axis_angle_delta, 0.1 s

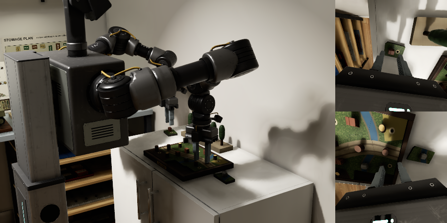R 445 -120 858, 0 0 -100, 38 -92 0, 36. L 580 333 858, 0 0 -100, -17 -99 0, 36. Base. Camera -432 -1379 1481, 49 83 -28, 86 -51 -3

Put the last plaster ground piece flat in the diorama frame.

right position: 1.9 -4.9 0.1; rotation: 0.00 0.00 -1.00 13.5
left position: 0.0 -0.1 0.0
base: 0.0 0.0 0.0
